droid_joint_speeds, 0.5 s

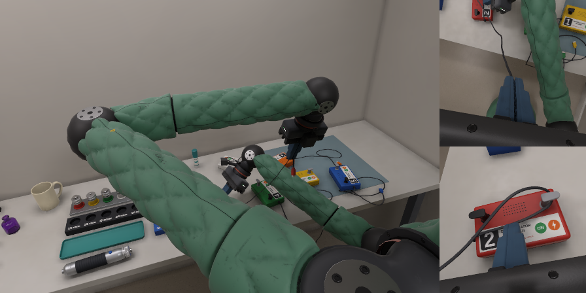R joints 34 -7 -29 76 53 -88 119, 799 235 43, -11 71 -70, 99 16 1, 0. L joints 98 36 -90 132 81 -99 -84, 581 58 342, 29 14 -95, 4 -99 -14, 1. Torso joints 737. Camera -66 406 845, 82 -18 -54, -26 -96 -8

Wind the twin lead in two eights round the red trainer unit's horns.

[0.00, 0.00, 0.00, 0.00, 0.00, 0.00, 0.00, 1.00, -0.17, -0.02, -0.14, 0.00, -0.21, 0.06, 0.03, 1.00, 0.000]
